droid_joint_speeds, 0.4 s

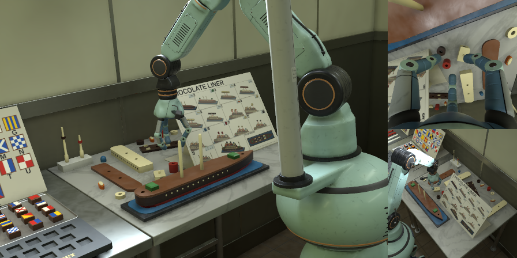R joints -21 28 108 -3 39 -19, 437 173 950, 0 1 -100, 75 67 1, 50, tips 0 -33 147, 28 17 147, -29 17 147. Torso joints 304. Base. Camera -701 987 1430, 74 -60 -30, -64 -77 -6

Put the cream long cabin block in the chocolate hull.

[-0.07, 0.46, -0.89, -0.01, 0.43, -0.86, 0.65, 0.000, 0.000, 0.000, 0.000, 0.000, 0.000, 0.000, 0.000, 0.000, 0.000, 0.000, 0.000, 0.000]
